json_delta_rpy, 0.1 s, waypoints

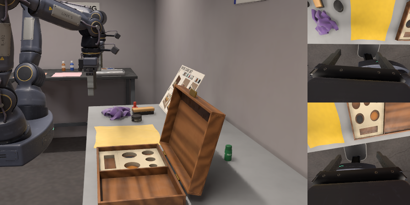R 364 -100 1130, 0 0 -100, 0 -100 0, 110. L 369 251 1168, 0 0 -100, 0 -100 0, 110. Base. Camera 470 -1286 1366, 10 97 -24, 99 -10 1

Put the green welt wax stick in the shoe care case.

{"right": {"position": {"x": -0.4, "y": -0.3, "z": 0.2}, "rotation": {"roll": 0.0, "pitch": -0.1, "yaw": 0.0}}, "left": {"position": {"x": -0.4, "y": -0.4, "z": 0.3}, "rotation": {"roll": 0.0, "pitch": -0.1, "yaw": 0.0}}, "base": {"forward": 28.0, "left": 34.3, "turn_left": -14.5}}
